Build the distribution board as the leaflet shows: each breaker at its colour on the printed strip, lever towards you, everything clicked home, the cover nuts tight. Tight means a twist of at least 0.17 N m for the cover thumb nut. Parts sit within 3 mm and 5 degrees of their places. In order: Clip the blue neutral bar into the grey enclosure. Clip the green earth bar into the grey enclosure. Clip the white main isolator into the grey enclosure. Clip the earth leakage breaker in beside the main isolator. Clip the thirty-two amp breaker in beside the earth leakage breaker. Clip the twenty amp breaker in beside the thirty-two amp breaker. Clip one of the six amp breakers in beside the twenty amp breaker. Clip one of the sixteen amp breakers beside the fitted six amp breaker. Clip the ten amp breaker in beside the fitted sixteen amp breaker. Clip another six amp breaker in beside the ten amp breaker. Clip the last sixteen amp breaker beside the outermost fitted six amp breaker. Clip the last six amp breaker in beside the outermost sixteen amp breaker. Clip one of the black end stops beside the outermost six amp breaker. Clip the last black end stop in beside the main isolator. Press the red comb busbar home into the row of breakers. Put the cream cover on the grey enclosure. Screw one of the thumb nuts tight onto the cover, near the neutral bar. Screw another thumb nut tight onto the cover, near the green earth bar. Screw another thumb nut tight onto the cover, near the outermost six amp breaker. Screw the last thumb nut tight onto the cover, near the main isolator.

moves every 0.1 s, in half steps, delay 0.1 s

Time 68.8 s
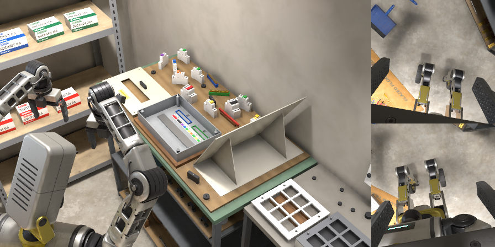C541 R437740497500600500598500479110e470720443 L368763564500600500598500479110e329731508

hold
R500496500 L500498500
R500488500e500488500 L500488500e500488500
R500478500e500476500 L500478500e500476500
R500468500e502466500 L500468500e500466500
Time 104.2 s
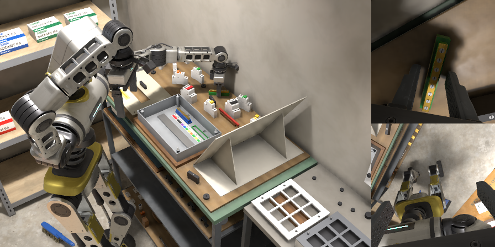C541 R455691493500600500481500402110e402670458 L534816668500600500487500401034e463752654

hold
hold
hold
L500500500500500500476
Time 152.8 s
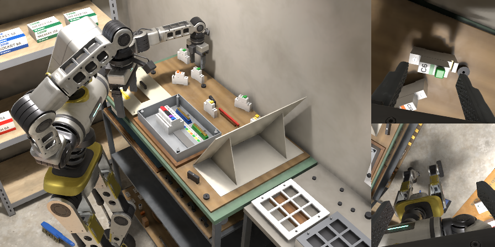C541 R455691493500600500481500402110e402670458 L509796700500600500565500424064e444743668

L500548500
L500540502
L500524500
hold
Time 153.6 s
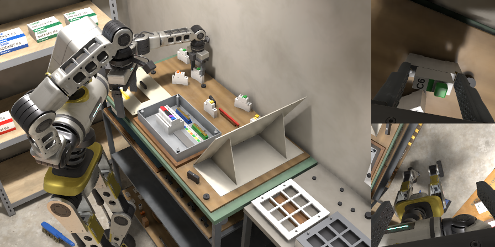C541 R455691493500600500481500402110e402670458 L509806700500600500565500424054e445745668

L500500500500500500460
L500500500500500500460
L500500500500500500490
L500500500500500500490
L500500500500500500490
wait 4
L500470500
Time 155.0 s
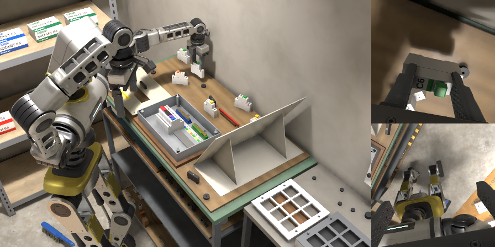C541 R455691493500600500481500402110e402670459 L509795700501600500564500423044e443742669

L483424426498536500500
L475452400498548500500
L473478382500556502500
L471496372500558502500
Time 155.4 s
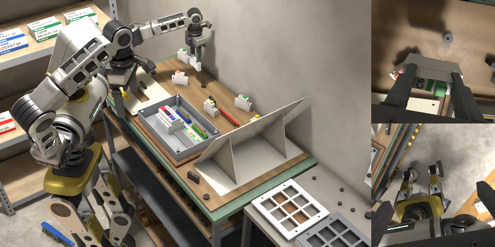C541 R455691493500600500481500402110e402670459 L506778685501600500543500410044e435737672

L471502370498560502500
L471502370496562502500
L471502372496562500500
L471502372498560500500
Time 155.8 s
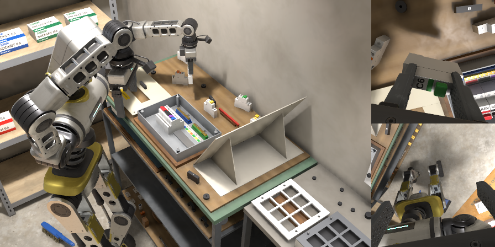C541 R455691493500600500481500402110e402670459 L499777657500600501500501400044e430734673

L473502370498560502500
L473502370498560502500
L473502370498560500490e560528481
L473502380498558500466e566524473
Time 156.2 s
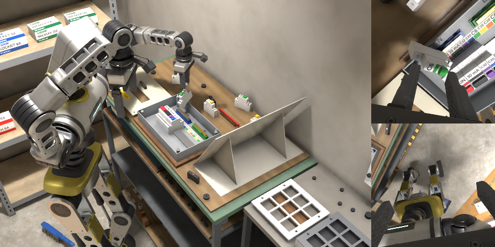C541 R455691493500600500481500402110e402670459 L493777630500600500456501410034e436738672

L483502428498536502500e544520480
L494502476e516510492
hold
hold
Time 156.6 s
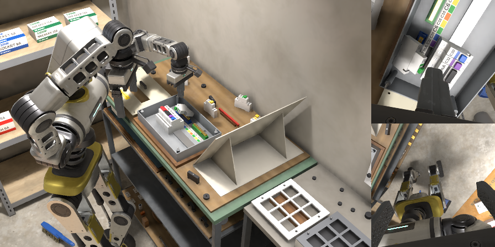C541 R455691493500600500481500402110e402670458 L489777613500600500433500426000e446742668

hold
L500500504504520496500
L498500510506542492540
L496500516510562490540
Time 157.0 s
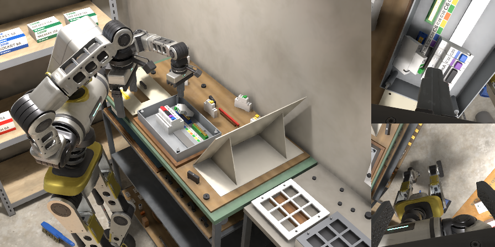C541 R455691493500600500481500402110e402670458 L489778614501600501429501430000e445741668

L496500518514578490540
L498500518518586490524
L498500520522586490500
L496500520524586492500
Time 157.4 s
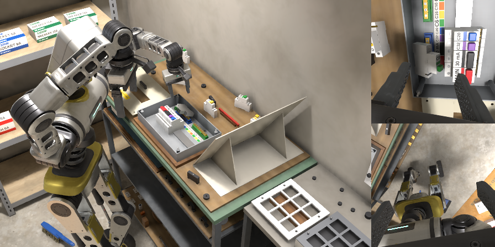C541 R455691493500600500481500402110e402670458 L489778617511599507403512478061e441739670

L494504520526586494500
L496510520528586496500
L496522520532584498500
L496544518532578500500
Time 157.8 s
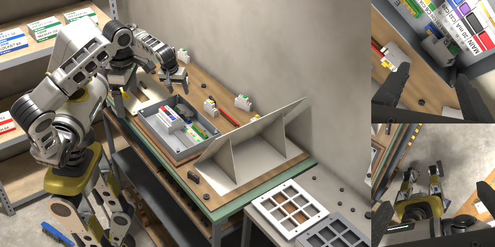C541 R455691493500600500481500402110e402670458 L488779622524596515411515543061e434736672

L498562516530568502500
L498568510522546502500
L498562504510522500500
L498536502
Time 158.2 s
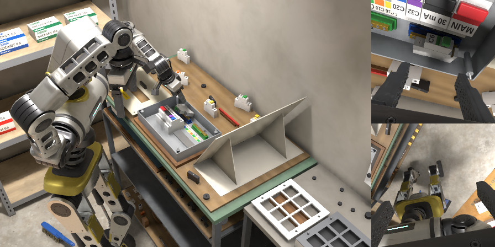C541 R455691493500600500481500402110e402670458 L487791625532592521443501582061e430734673

L500512502
L500500500500500500500
hold
L500502500
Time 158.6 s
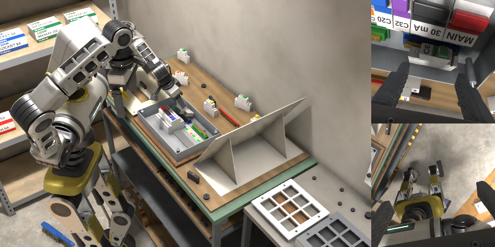C541 R455691493500600500481500402110e402670458 L487795625533592521446500584061e430734673

L502520500
L502538500
L500544500
L500540498
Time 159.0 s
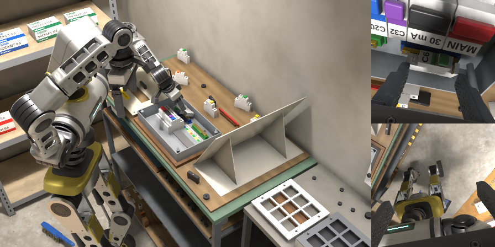C541 R455691493500600500481500402110e402670458 L487801626533592521445500584061e431735673

L500524498
hold
L500500500
L500500500500500500493
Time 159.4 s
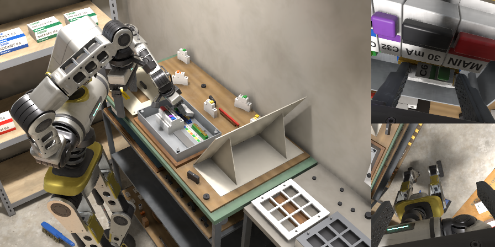C541 R455691493500600500481500402110e402670458 L487805625533592521445500584061e432737673

hold
hold
hold
L500500500500500500460
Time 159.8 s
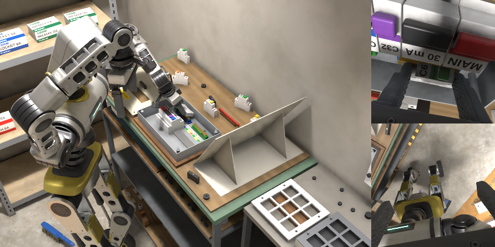C541 R455691493500600500481500402110e402670458 L487805625533592521445500584054e432737673

L500500500500500500460
L500500500500500500490
L500500500500500500490
L500500500500500500490
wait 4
L500476500
L500452502
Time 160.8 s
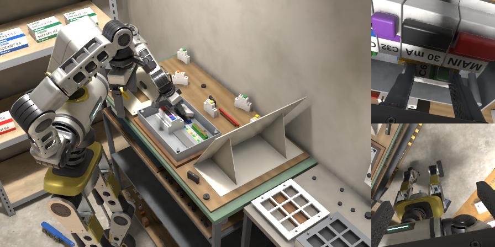C541 R455691493500600500481500402110e402670458 L487805625533592521445500584044e432737673

L502440504494496498500
L506438510488490498500
L510440518480482498500
L514448524472474500500e452470506
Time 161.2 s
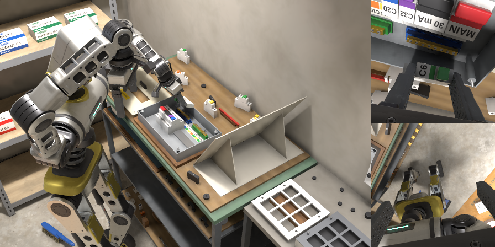C541 R455691493500600500481500402110e402670458 L488792627533593517441506581044e427732674

L520456536458462502500e446474502
L524464546446450504500
L528476552440442509500
L530488554436440515500
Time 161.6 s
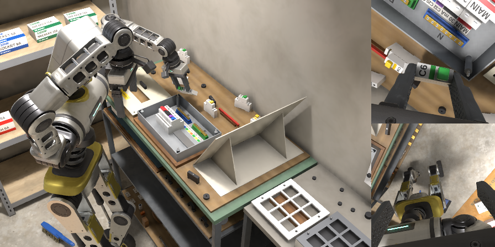C541 R455691493500600500481500402110e402670458 L493783635528596494419527552044e416726675

L531500556436440521500
L531508556438442525500
L528518548446448526500
L524528540454458526500
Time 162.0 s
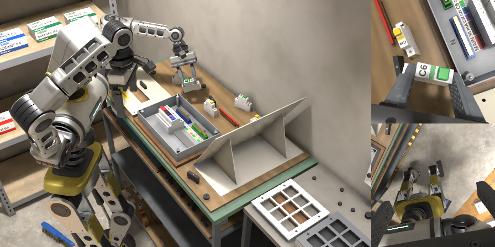C541 R455691493500600500481500402110e402670458 L500783647523589461403524498044e415726675

L516536532466470522500
L512540524476478518500
L508544516484484512500
L504548510490490508500
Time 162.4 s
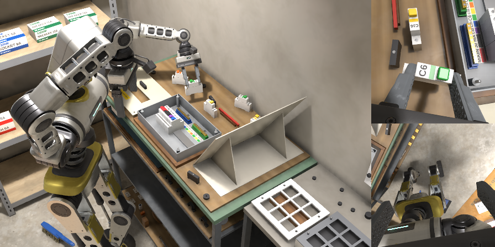C541 R455691493500600500481500402110e402670458 L503791654520581445404505473044e422730675

L502548506494494506500
L502548504
L502540502
L500528500500500500500
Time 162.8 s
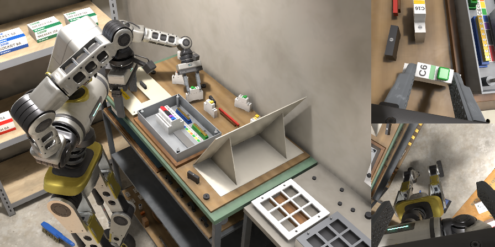C541 R455691493500600500481500402110e402670458 L504802655519579442405500469044e426733674

hold
L498502500
hold
hold
L500500500498500500517
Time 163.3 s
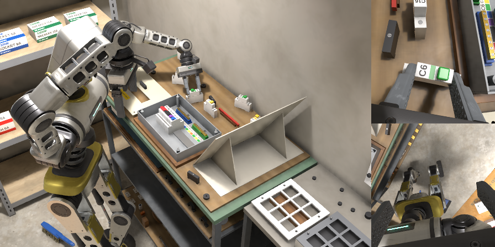C541 R455691493500600500481500402110e402670458 L504805655519579442405500469044e427734674

hold
hold
hold
L500488498508500504500
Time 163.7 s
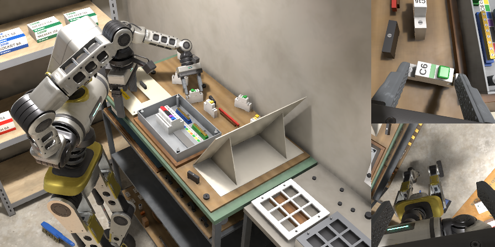C541 R455691493500600500481500402110e402670458 L504805655519579441405500469061e428734674

L500466498520500508500
L500458496540502514503
L500470496562502521500
L502482498572500523500
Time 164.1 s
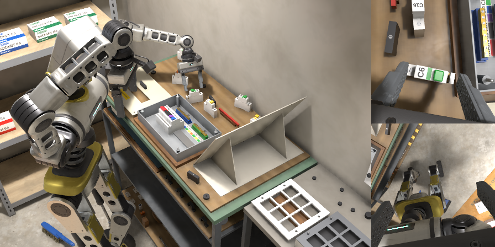C541 R455691493500600500481500402110e402670458 L503798654512591460405499470064e426733674

L504492500564498519500
L504496502544498512500
L502498502520500506500
hold
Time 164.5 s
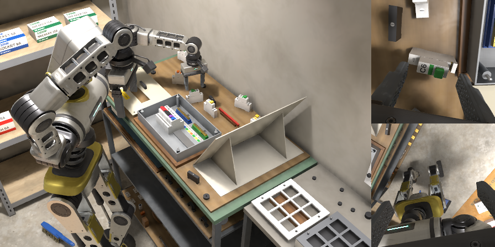C541 R455691493500600500481500402110e402670458 L504796654500600499405500469064e434737672

hold
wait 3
L498502500
hold
hold
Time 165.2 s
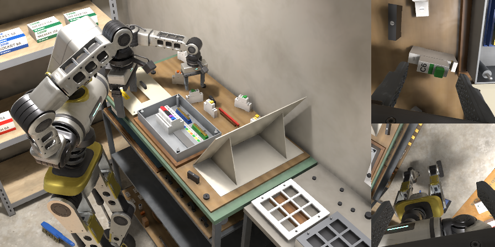C541 R455691493500600500481500402110e402670458 L504796654500600500405500469064e434737672

hold
L500522500
L502542500502500498500
L502546498
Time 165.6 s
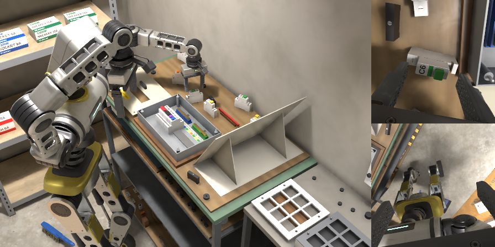C541 R455691493500600500481500402110e402670458 L504800654500600500405500469064e434738672

L500540498
L500524500
hold
hold
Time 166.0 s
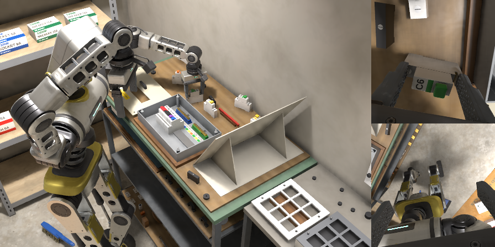C541 R455691493500600500481500402110e402670458 L504807654500600501405500469064e435739672

L500498500500500500490
hold
hold
hold
L500500500500500500460
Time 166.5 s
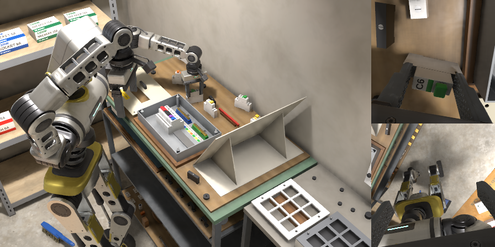C541 R455691493500600500481500402110e402670458 L504807654500600501405500469054e435739672

L500500500500500500460
L500500500500500500490
L500500500500500500490
L500500500500500500490
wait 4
L500472500
L500442500
